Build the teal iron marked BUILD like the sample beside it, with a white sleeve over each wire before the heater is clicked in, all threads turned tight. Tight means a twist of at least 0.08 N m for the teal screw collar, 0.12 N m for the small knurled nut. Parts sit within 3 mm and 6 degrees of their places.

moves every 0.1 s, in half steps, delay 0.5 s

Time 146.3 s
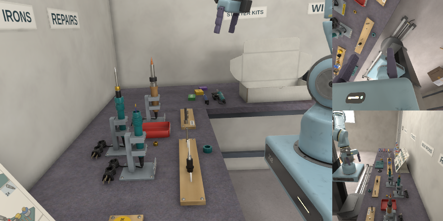C518 R554507469481597515573504569072e591431390

hold
B500504500
B500514500
B500528500
B500541500
B500551500
B499556500
B499559500
B500557500
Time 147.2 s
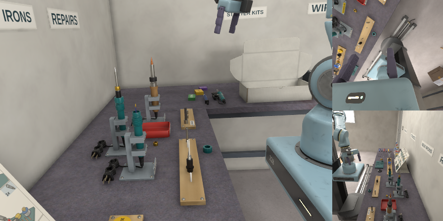C518 R553507465481597514573504569072e591431388

B500552500
B500542500
B500531500
B500518500
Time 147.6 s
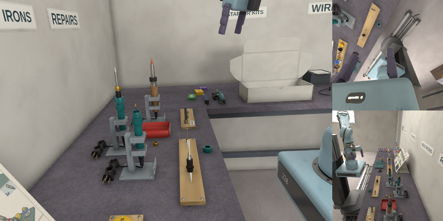C518 R553507443481597515573504569072e590431367

hold
hold
hold
hold
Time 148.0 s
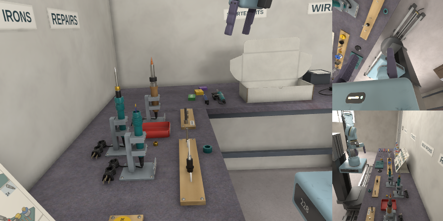C518 R551507421481597515573504569072e589431344

hold
hold
R495512496501484503493
R490524493504466506483
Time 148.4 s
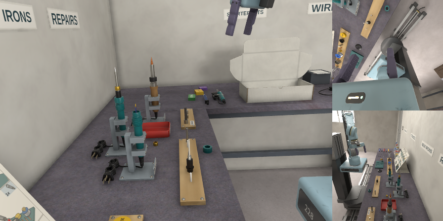C518 R551507419481597515573504569072e588431340

R486534492504454511500
R483538488504446511482
R482542486504442511500
R482542486504442511487
R484542486505444513500
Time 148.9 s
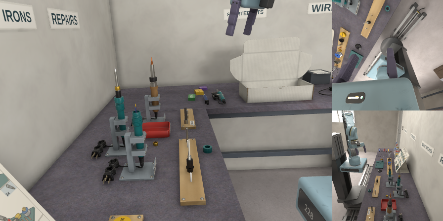C518 R551508418479597514569505572072e588431340

R484544486505442513488
R482546486503442512500
R479552484502442514491
R479558479502444516500
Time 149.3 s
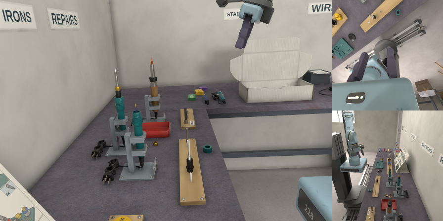C518 R547516416468595506536506593045e586431344

R478564477499444517496
R474576475495446520500
R468588473492452523500
R467594472489468524500
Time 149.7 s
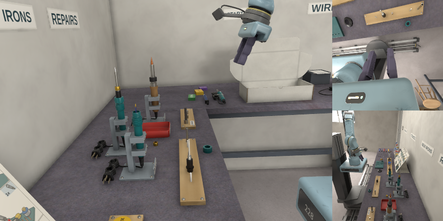C518 R544526413459591493494505600027e582433352

R465598471489486524500
R464598473489508526500
R462592477489526524500e497568595
R465586480490538522500e502572589
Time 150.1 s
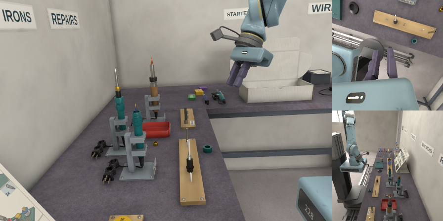C518 R538540408454585474453502588017e575438367

R468580483489544519500e484576576
R467572485493538515500e462576560
R456568487495530511500
R451556487497520507500
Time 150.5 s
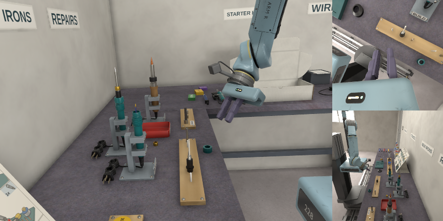C518 R530561402443572461443499582017e569450388

R455542489
R470522493
R488508497
R498500499
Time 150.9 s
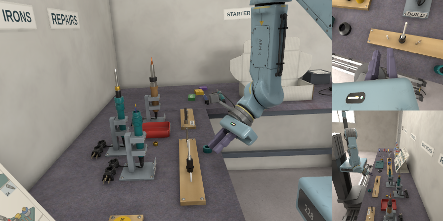C518 R524576398425561473466500594017e565467405

hold
hold
hold
hold
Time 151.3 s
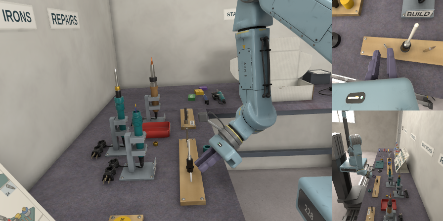C518 R513588395420557481477500597017e557478410

hold
hold
R499500502
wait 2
R498500499
R489508495
R478516490
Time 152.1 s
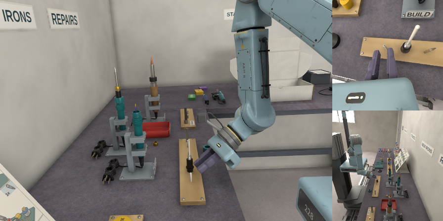C518 R513588395420557481477500597017e556478410

R474518489
R478514490
R487508494
hold
hold
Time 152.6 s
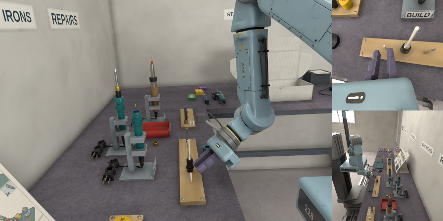C518 R512588395420557481477500597017e555478410

R500500500500500500483
hold
hold
hold
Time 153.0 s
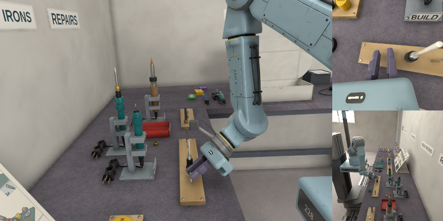C518 R508591393420557481477500597017e551481410

hold
hold
hold
hold
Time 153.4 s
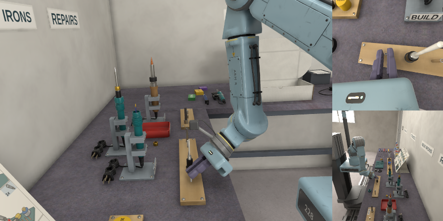C518 R508591393420557481477500597009e551481410

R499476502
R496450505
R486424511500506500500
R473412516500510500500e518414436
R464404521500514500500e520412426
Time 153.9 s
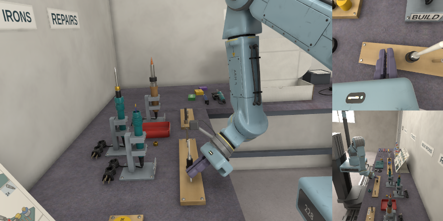C518 R508591393420557481477500597004e551481410

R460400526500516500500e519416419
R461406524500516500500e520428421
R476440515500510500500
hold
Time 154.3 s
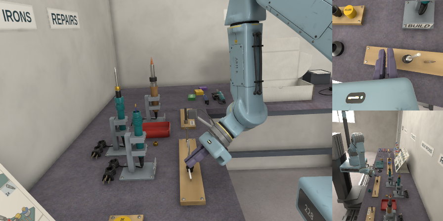C518 R507584393420557482478500598005e553471403

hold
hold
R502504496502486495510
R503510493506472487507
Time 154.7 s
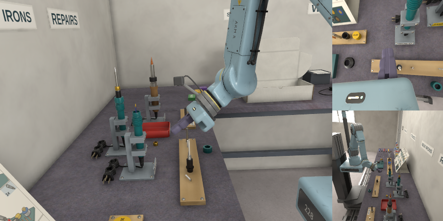C518 R498561399419557491490501599000e557454387

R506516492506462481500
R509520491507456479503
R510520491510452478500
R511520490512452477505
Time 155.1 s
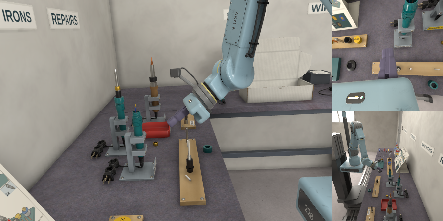C518 R497558399418557492491501600000e558452384

R510520491512452477500
R512520492513452480500
R511520494514450482500
R511518494518452484500
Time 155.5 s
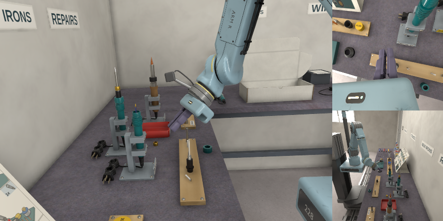C518 R499561397430568475465498594004e557453385

R511520494520452485500
R511518494522452486500
R508518497523450488500
R510518498522452490500
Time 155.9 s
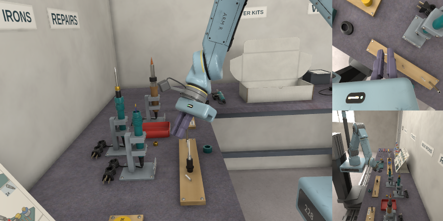C518 R501566396454580462434498575008e552455384

R510518498523452493500
R507518499525452494500
R507518499525452498500
R509518500524452500500
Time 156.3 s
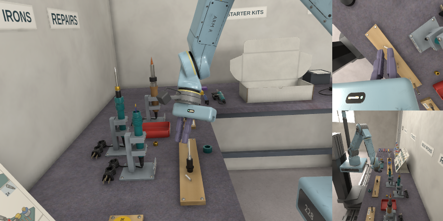C518 R504570395478590462411498546008e545456381

R509518500524452500500
R504522500523456502500
R504536500522462501500
R504550500517470501500
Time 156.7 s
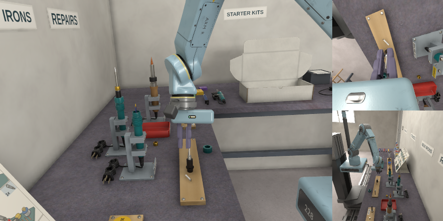C518 R506574394495596474401498510008e539457375

R500554500508482501500
R502548501
R502528501
R501510498
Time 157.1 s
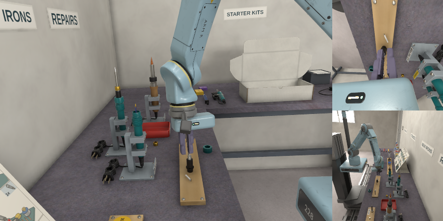C518 R507577394501599489402498479008e536457371

hold
hold
hold
hold
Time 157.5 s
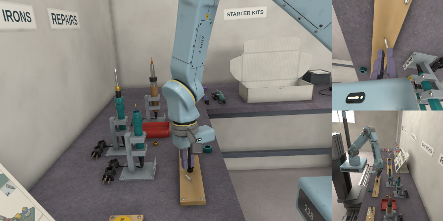C518 R508589395500600499408500460008e530463374

hold
hold
hold
R498500499
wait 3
R500516500502502501500
R501530498
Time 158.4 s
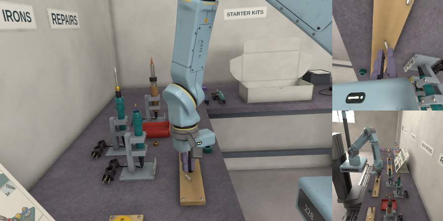C518 R508590394500600499408500461008e529464374

R503534499
R504526502
R501516503
R500506500
hold
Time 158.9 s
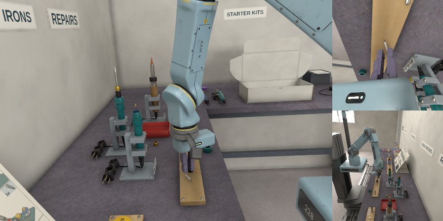C518 R507591394500600499408500461008e528465375

R500500500500500500492
hold
hold
hold
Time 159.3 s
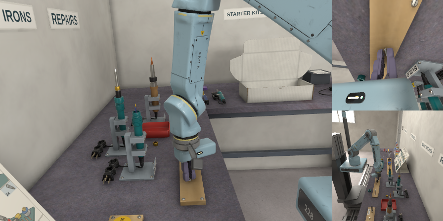C518 R508597394500600499408500461008e526469377

hold
hold
R500478500498504499500
R498456499494510499500
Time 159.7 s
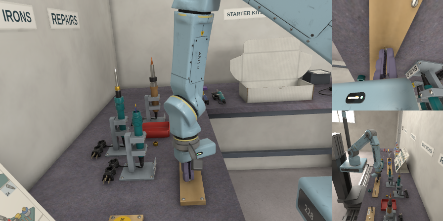C518 R508597394500600499408500461004e526469377

R494448499481524498500
R488454501468540499500
R484456502461548500500
R482454501458550501500
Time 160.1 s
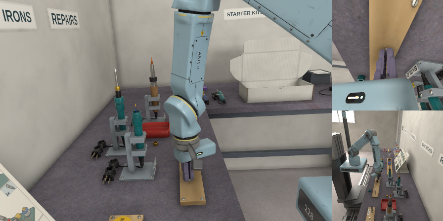C518 R508597394500600499408500461003e526469377

R481454503457550503500
R480454504458550505500
R480452504459550508500
R480450504459550513500e552498541
